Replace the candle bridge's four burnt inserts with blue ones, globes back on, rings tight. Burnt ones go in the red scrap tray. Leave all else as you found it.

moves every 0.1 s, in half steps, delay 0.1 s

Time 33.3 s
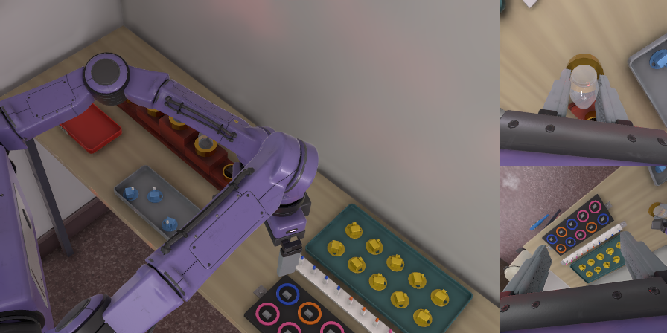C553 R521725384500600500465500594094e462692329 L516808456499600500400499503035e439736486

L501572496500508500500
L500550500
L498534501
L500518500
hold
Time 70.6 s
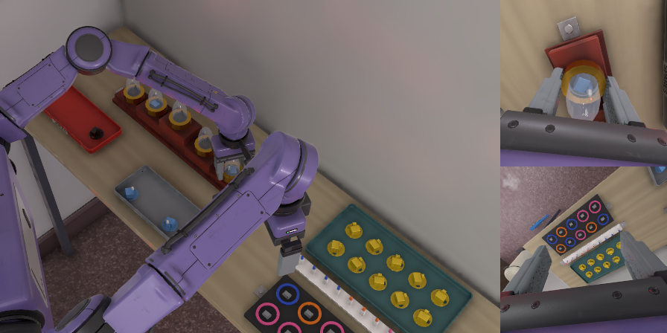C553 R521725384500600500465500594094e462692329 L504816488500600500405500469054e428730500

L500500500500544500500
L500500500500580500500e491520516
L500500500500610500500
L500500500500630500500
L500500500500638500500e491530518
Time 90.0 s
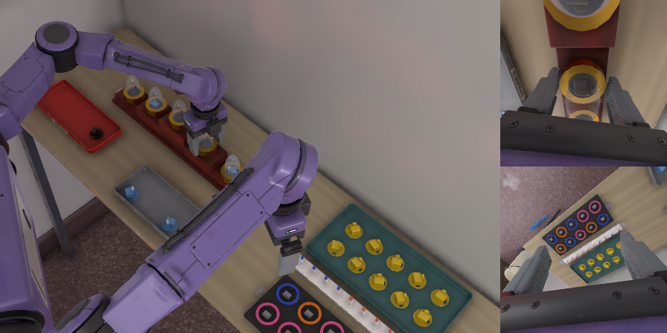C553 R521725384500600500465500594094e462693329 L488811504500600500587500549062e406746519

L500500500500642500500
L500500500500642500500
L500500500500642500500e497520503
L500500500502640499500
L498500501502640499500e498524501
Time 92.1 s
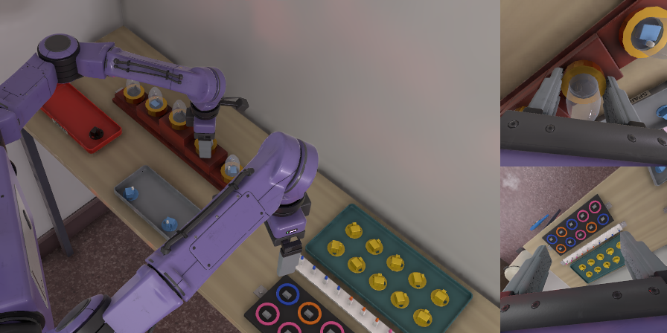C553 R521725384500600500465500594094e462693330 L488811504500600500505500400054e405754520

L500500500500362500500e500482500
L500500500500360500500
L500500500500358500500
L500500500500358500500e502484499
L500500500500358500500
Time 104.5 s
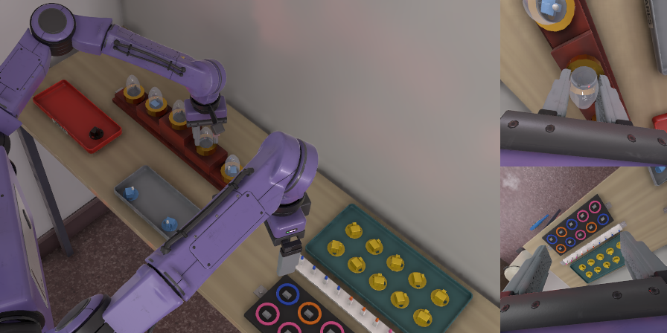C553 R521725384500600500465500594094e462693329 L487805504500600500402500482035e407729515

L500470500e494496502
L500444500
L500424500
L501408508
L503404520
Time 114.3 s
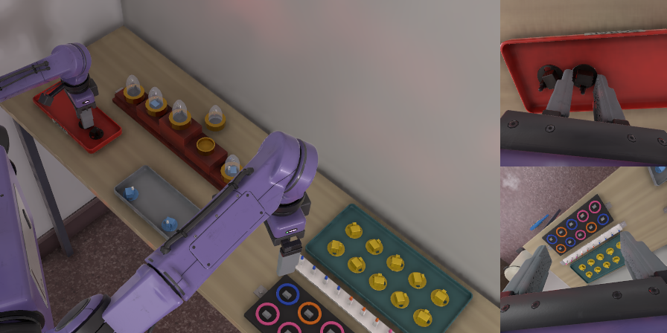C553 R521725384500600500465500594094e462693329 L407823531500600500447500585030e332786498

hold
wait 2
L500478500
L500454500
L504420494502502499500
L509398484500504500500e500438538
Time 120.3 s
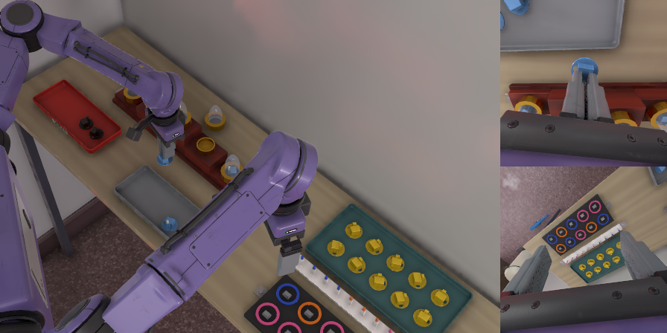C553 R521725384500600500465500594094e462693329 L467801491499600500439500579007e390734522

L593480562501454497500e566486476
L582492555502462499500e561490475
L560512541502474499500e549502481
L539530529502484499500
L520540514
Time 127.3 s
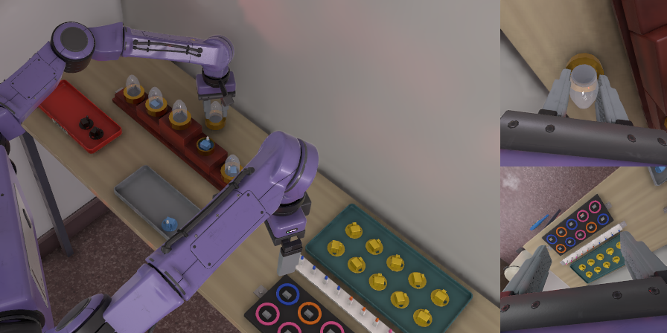C553 R521725385500600500465500594094e462693329 L492815536500600500402500482035e414740514

L492384452
L491388436
L489394424
L487408412e473450494
L485424406e477458493
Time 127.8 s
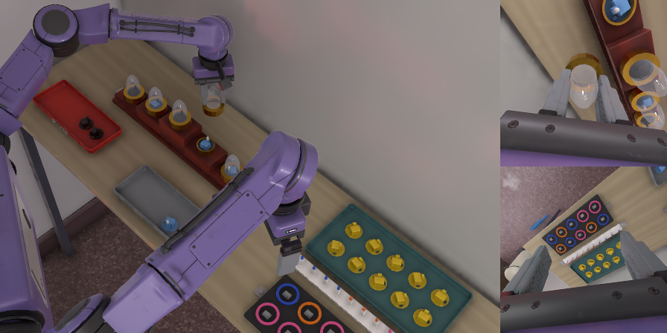C553 R521725384500600500465500594094e462693329 L491792526500600500402500482035e408728514

L483454406e482470496
L486486414
L489528430
L493558449
L496578470
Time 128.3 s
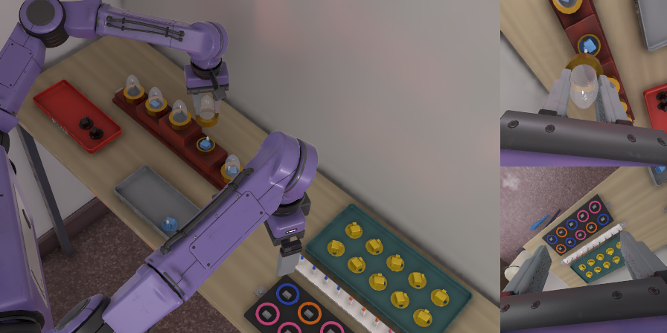C553 R521725384500600500465500594094e462693329 L488783508500600501402500482035e405722513

L497580486e506530511
L498568494
L499550498
L500528500
hold
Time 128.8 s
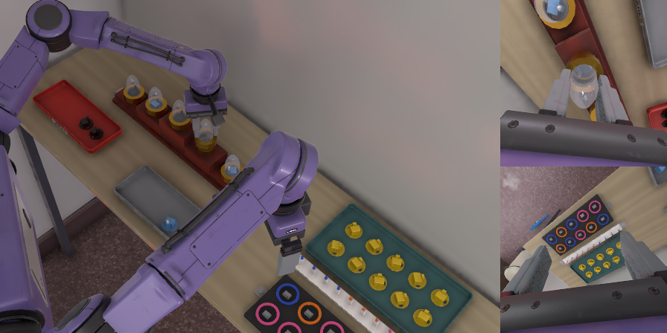C553 R521725385500600500465500594094e462693329 L487798504499600500402499482035e406727515

hold
hold
hold
L500504500
L500508500
L499514498
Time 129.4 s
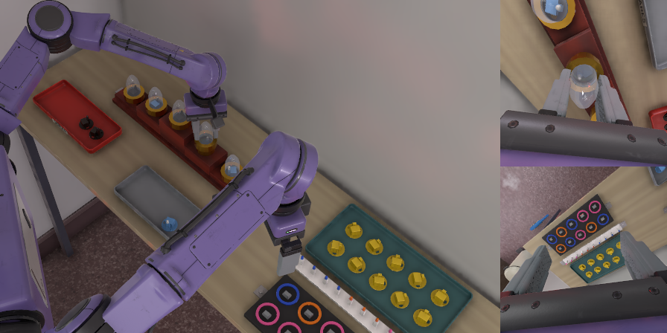C553 R521725384500600500465500594094e462693329 L487800504500600500402500482035e406727515

L499516498
L500516500
L500514500
hold
hold
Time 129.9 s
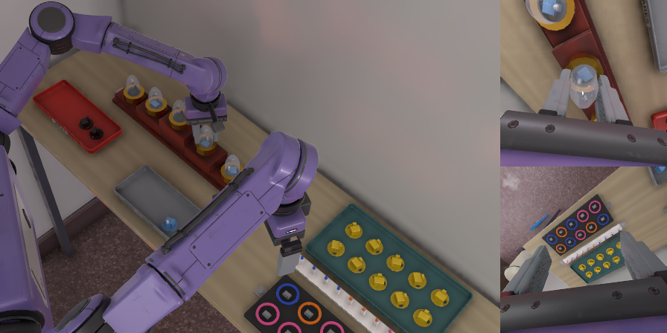C553 R521725384500600500465500594094e462693329 L487804504499600500402500482035e407728515

hold
L500504500500500500490
L500508500
L500508500
L500504500500500500527
hold
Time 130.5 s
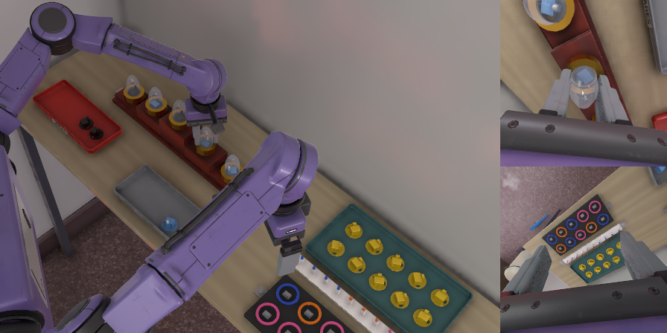C553 R521725384500600500465500594094e462693329 L487805504500600500402500482034e407729515

hold
hold
L500502500
L500512500
L500524500
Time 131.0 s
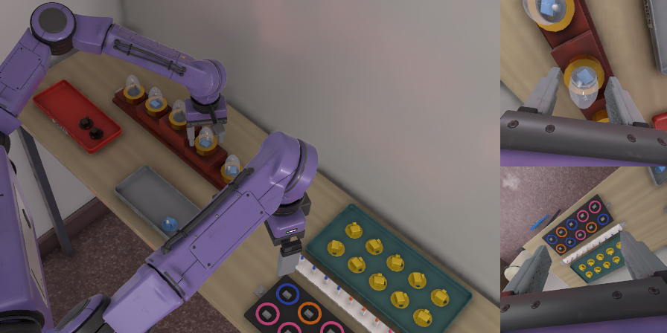C553 R521725384500600500465500594094e462693329 L487805504500600500402500482061e407729515

L500528500
L500526500
hold
hold
hold
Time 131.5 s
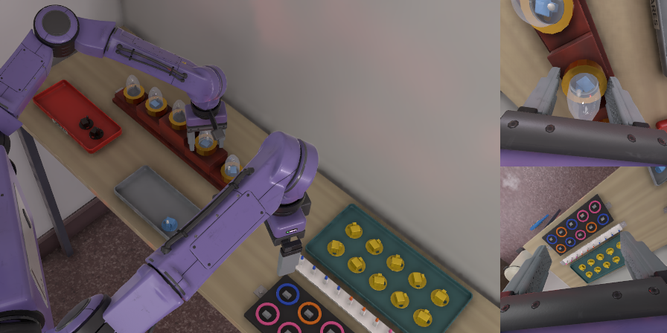C553 R521725384500600500465500594094e462693329 L488810504499600500402499482061e408730515

L498500501499500498460
L500500500499500498460
L500500500499500498460
L500500500500500500490
L500500500500504500490e497508503
L500500500500530500490e496514506
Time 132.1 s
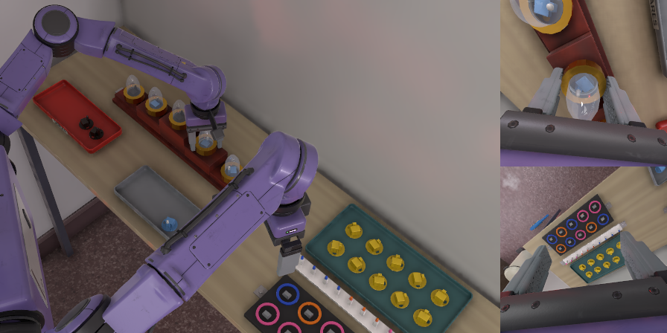C553 R521725384500600500465500594094e462693329 L487810504499600500402499482055e408730515

L500502500500562500500
L500502500500598500500
L500502500500620500500e495526510
L500502500500634500500
L500502500500638500500e493532511
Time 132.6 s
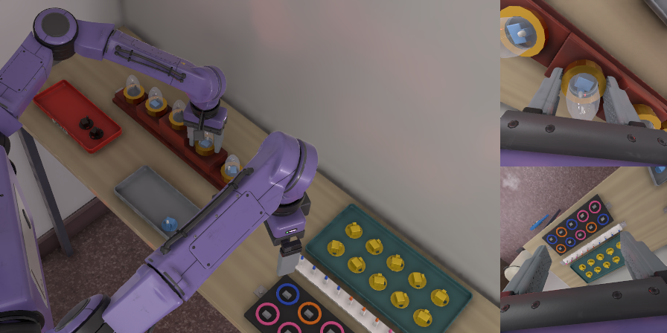C553 R521725384500600500465500594094e462693329 L487810504500600500408500539055e407734516

L500502500500640500500
L500502500500640500500
L500502500500642500500e498528507
L500502500500642500500
L500502500500642500500
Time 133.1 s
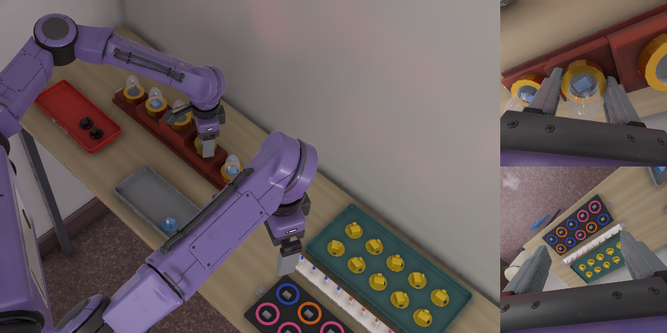C553 R521725384500600500465500594094e462693329 L487810504500600500486500599055e406739518

L500502500500640500500e499528504
L500502500500640500500
L500502500500640500500
L500502500500642500500e499522503
L500502500500642500500
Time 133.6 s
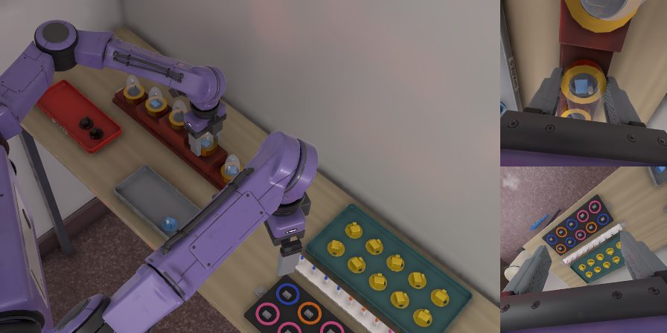C553 R521725384500600500465500594094e462693329 L487810504500600500578500563055e405744519

L500502500500640500500
L500502500500640500500e501524502
L500502500500640500500
L500502500500642500500
L500502500500642500500e499520503
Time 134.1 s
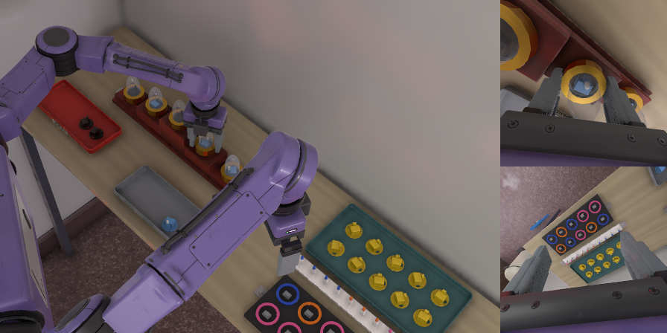C553 R521725384500600500465500594094e462693329 L487810504500600500594500465055e405749520

L500502500502642499500
Re501500502 L500502500502640499500e500524500
L500502500500638500500
L500502500500624500500
L500500500500604500500e502514499
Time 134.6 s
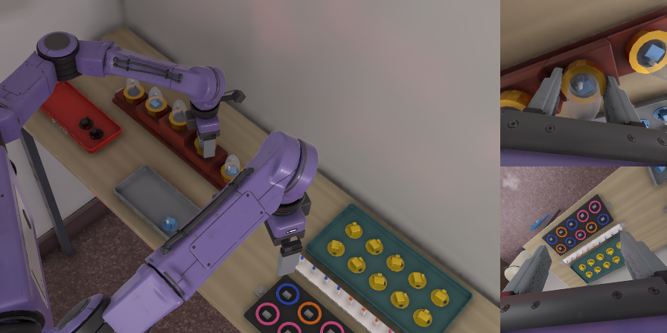C553 R521725384500600500465500594094e462693330 L487810504500600500518500402055e405753520

Re499500498 L500500500500568500500
hold
hold
hold
hold
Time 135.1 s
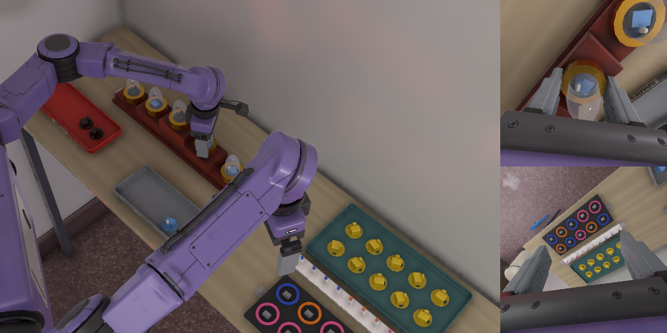C553 R521725384500600500465500594094e462693329 L487810504500600500479500402055e405754520

L500500500500500500510
L500500500502500499507
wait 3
L500500500500500500500
L500500500500496500500e502506499
L500500500500470500500e502502499
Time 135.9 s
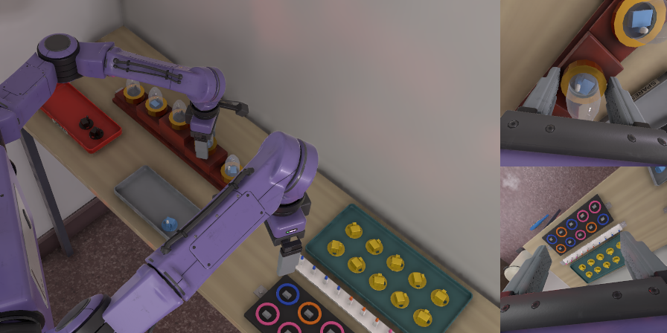C553 R521725384500600500465500594094e462693329 L487810504500600500479500402062e405754520

L500500500500438500500
L500500500500402500500
L500500500500380500500e500486500
L500500500500366500500
L500500500500362500500
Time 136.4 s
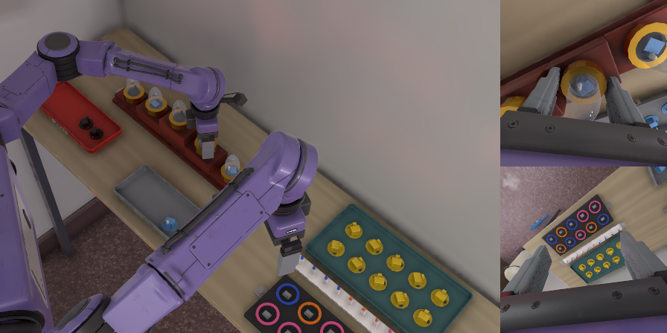C553 R521725384500600500465500594094e462693329 L487811504500600500527500404062e405753520

L500500500500360500500e500482500
L500498500500358500500
L500498500500358500500
L500500500500358500500e502484499
Re500502500 L500500500500360500500
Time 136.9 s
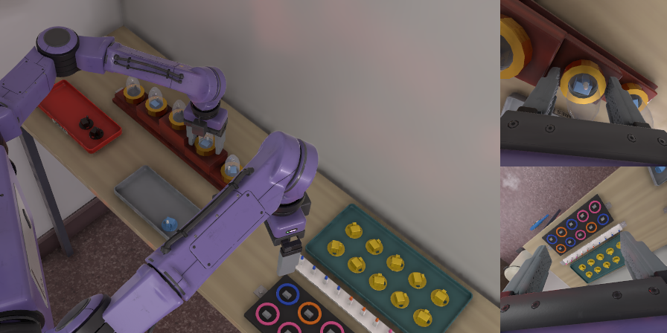C553 R521725384500600500465500594094e462693329 L487810504500600500596500473062e405749519

L498500501500360500500
L498500501500360500500
L500498500499358498500
L499498498500358500500
L499500498500358500500e503474495
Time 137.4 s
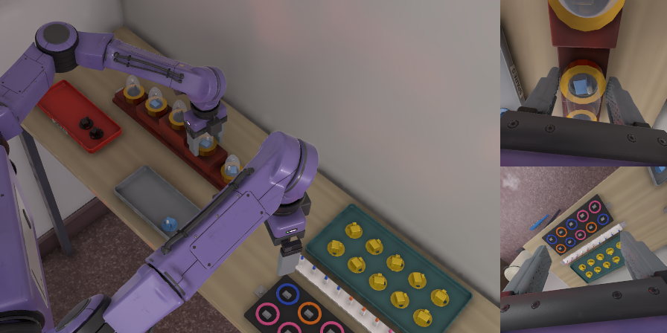C553 R521725384500600500465500594094e462693329 L487811504500600500572500569062e406745519

L500498500500360500500
L500500500500360500500e505484496
L500498500500360500500
L500500500500360500500
L500500500499358498500e504478494
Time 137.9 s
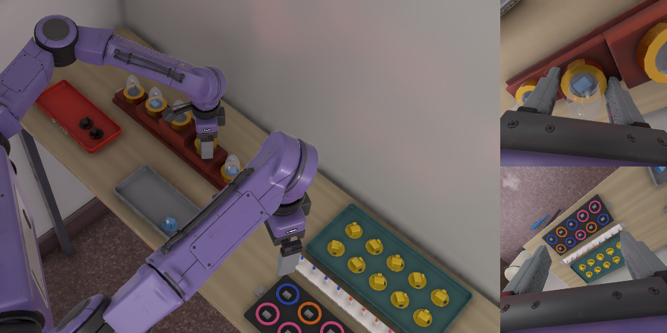C553 R521725384500600500465500594094e462693329 L487810504500600500477500597062e406740518

L500500500499358498500
L499500498499358498500
L500498500500362500500e505472490
L500498500500376500500
L500500500500396500500
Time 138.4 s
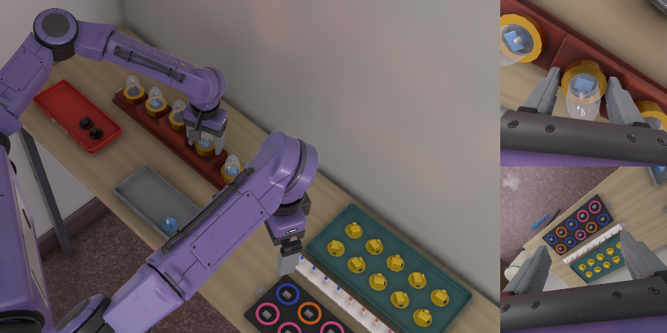C553 R521725384500600500465500594094e462693329 L487811504500600500404500530062e407734516

L500500500500432500500e503488495
hold
hold
L500500500500500500460
L500500500500500500460
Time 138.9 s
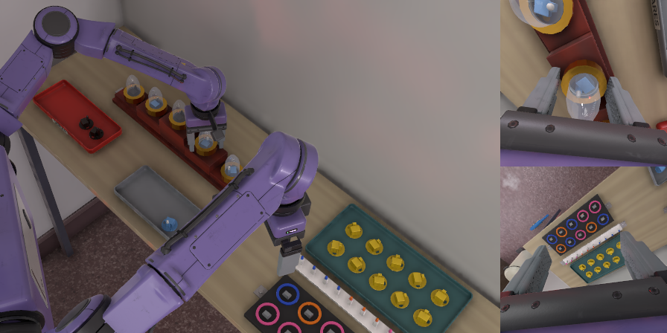C553 R521725384500600500465500594094e462693329 L487810504500600500402500481062e408731515

L500500500500500500490
L500500500500500500490
L500500500500506500490
L500500500500530500500
L500500500500562500500
L500500500500598500500e495526510
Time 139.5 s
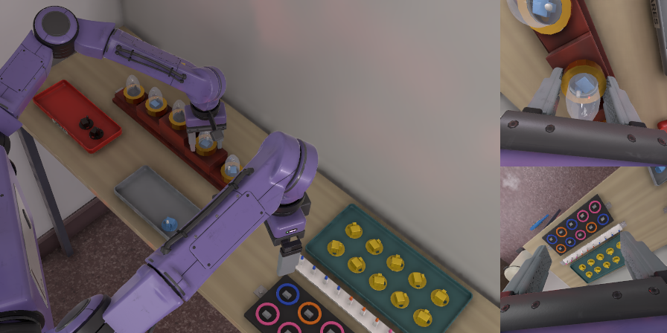C553 R521725384500600500465500594094e462693329 L487810504500600500401500486055e408731515

L500500500500622500500
L500500500500634500500
L500500500500638500500e494524508
L500500500500640500500
L500500500500640500500e496528508
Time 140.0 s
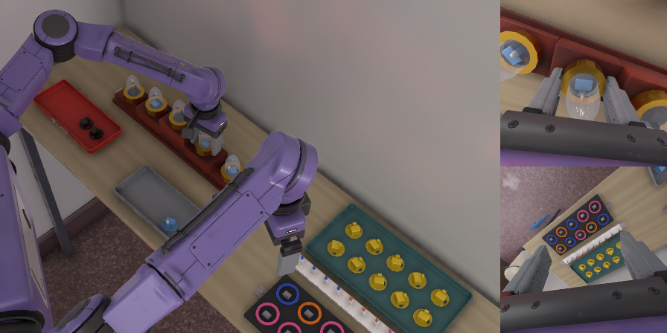C553 R521725384500600500465500594094e462693329 L487811504500600500424500565055e407736517

L500500500500640500500
L500500500500640500500e498530507
L500500500500642500500
L500500500500642500500
L500500500500642500500e497522503
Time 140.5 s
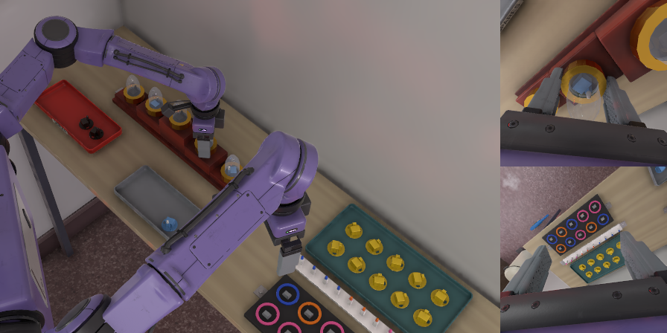C553 R521725384500600500465500594094e462692329 L487811504500600500517500599055e406742519

L500500500502640499500
L500500500502640499500e497524503
L500500500502640499500
L500500500502642499500e499524503
L500500500502642499500
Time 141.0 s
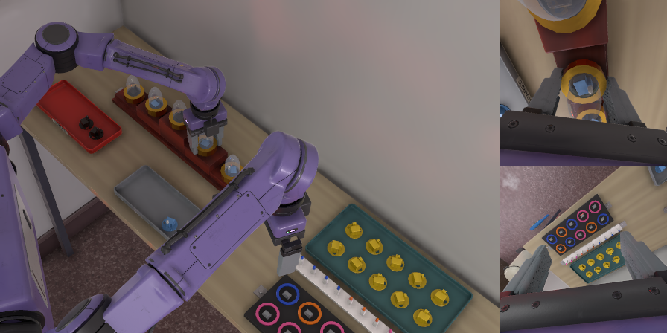C553 R521725385500600500465500594094e462693329 L487811504500600499593500536055e405746519

L500500500502640499500e499524503
L500500500502640499500
L500500500502640499500
Re500500500 L500500500500642500500e498522501
L500500500500642500500
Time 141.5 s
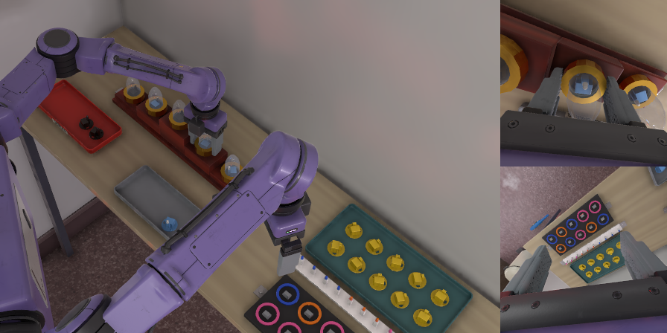C553 R521725384500600500465500594094e462693329 L487811504500600500578500438055e405750520

L500500500500638500500
L500500500500624500500e502516499
L500500500500604500500
L500500500500568500500
hold
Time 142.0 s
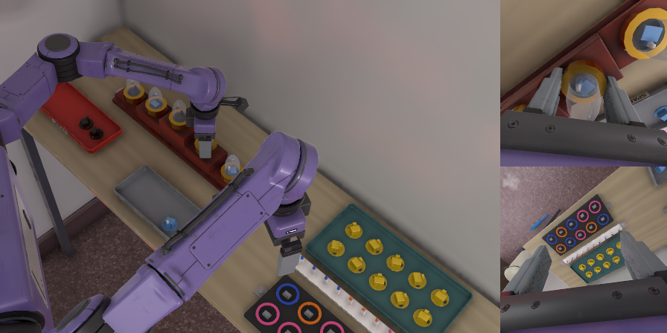C553 R521726384500600500465500594094e462693330 L487811504500600500494500400055e405754520

hold
hold
hold
L500500500500500500510
L500500500500500500507
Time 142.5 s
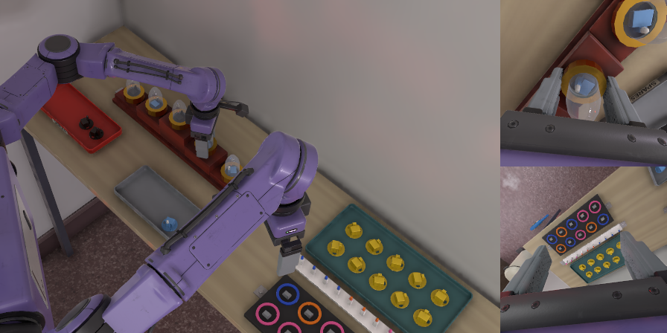C553 R521725384500600500465500594094e462694330 L487811504500600500479500402055e405755520

hold
hold
L500498500500484500500
L500498500500456500500e500496500
L500498500500420500500
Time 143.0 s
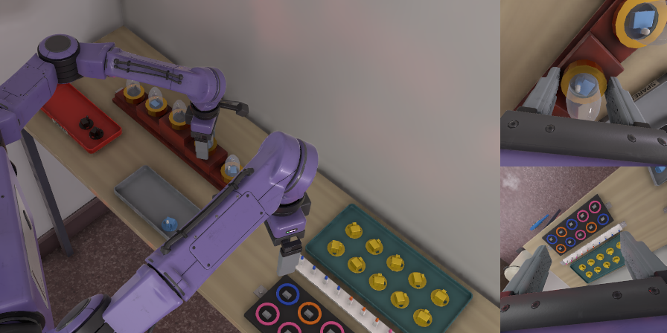C553 R521725384500600500465500594094e462694330 L487811504500600500484500401062e405755520

L500500500500390500500e500488500
L500500500500370500500
L500500500500362500500e499486498
L500500500500358500500
L500500500500358500500
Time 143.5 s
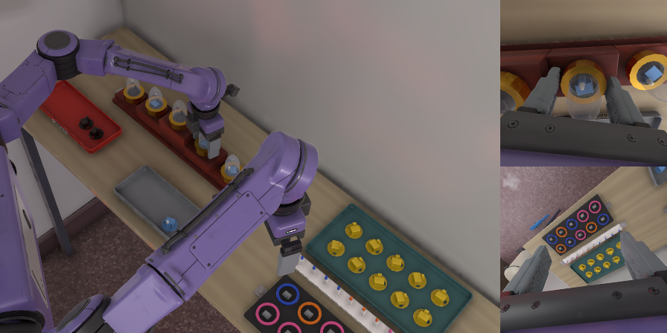C553 R521725384500600500465500594094e462693330 L487811504500600499563500422062e405752520

L500500500502358499500e502484499
L500500500500358500500
L499500498500358500500
L500498500500358500500e499476498
L500498500500358500500
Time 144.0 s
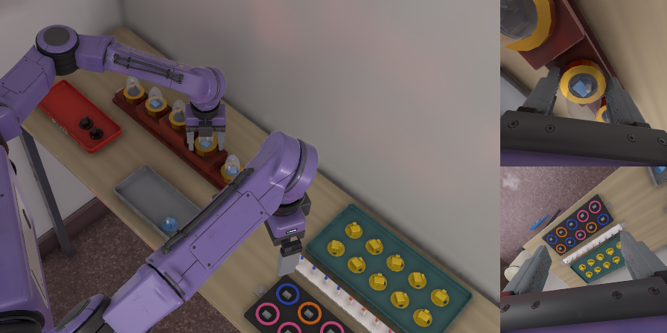C553 R521725384500600500465500594094e462693329 L487811504500600500599500515062e405748519

L500500500500358500500e501480497
L500500500500360500500
L499500498500360500500e501482497
L500498500500358500500
L500500500500358500500
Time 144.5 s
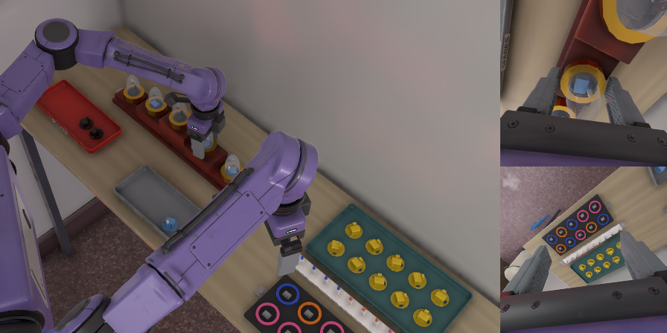C553 R521725384500600500465500594094e462693329 L487811504500600500537500593062e406743519

L500498500500358500500e503478495
L498500501499358498500
L498500501499358498500
L500500500500360500500e502474493
L500498500500368500500
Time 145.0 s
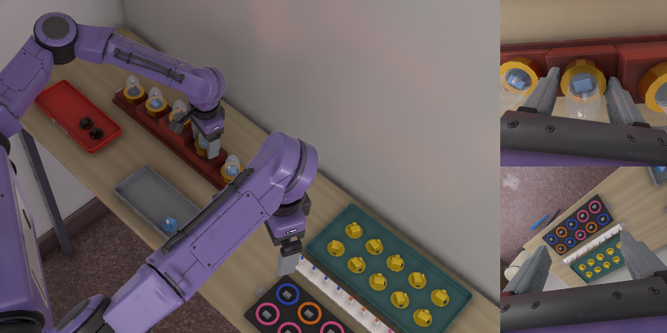C553 R521725384500600500465500594094e462693329 L487811504500600500438500578062e406738518

L501498497500382500500e504484494
L500500500500412500500
hold
L500500500499480498500
hold
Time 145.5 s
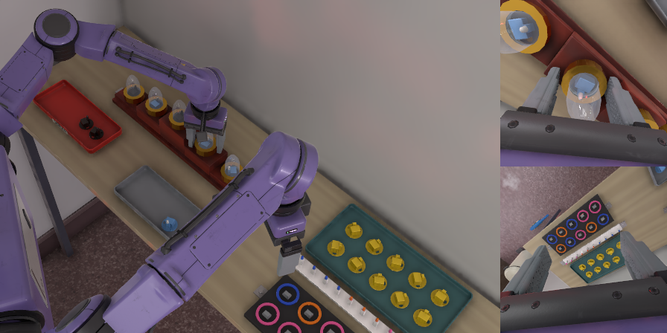C553 R521725384500600500465500594094e462693329 L487811504500600500402500522062e408734516

L500500500500500500460
L498500501500500500460
L500500500500500500460
L500500500500500500490
L500500500500516500490
L500500500500546500490
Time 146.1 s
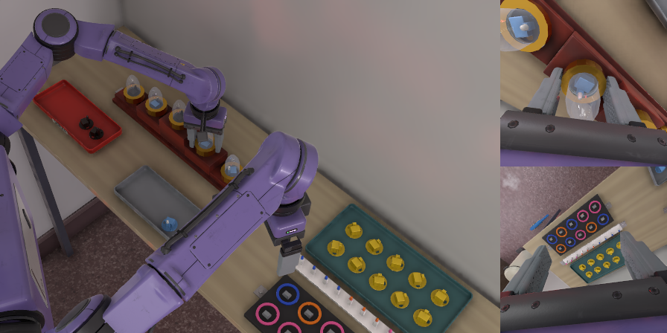C553 R521725384500600500465500594094e462693329 L487811504500600500402500521055e407734516

L500500500500580500500
L500500500500610500500e498524507
L500500500500626500500
L500500500501636502500e496530508
L500500500501638502500
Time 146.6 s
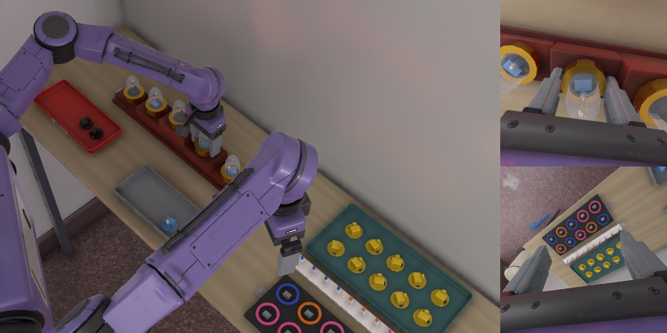C553 R521725384500600500465500594094e462693329 L487811504500600500436500577055e406737518

L500500500501638502500
L500500500501638502500e499526504
L500500500503638501500
L500500500502640499500
L500500500502640499500e499520503
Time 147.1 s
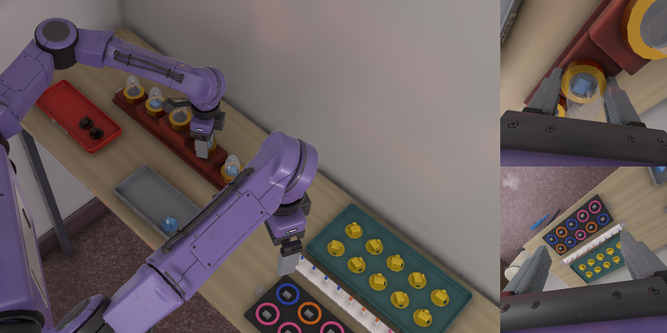C553 R521725384500600500465500594094e462692329 L487811504500600499532500595055e406743519

L500500500502640499500
L500500500502638499500e497524503
L500500500502638499500
L500500500502638499500
L500500500502640499500e501524502
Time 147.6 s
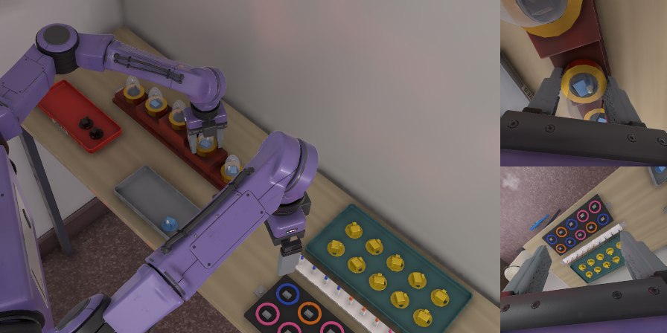C553 R521725385500600500465500594094e462693329 L487811504500600499598501521055e406747519

L500500500502640499500
L500500500499638498500
L500500500500638500500e494520500
L500500500500638500500
L500500500500640500500
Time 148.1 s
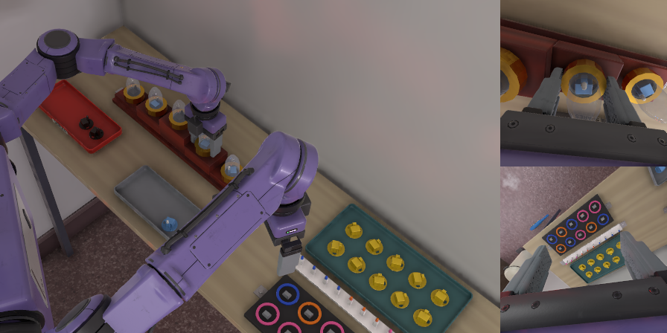C553 R521725384500600500465500594094e462693329 L487811504499600500569500428055e405751519

L500500500500630500500e500518500
L500500500500616500500
L500500500500586500500
L500500500500550500500
L500500500500524500500
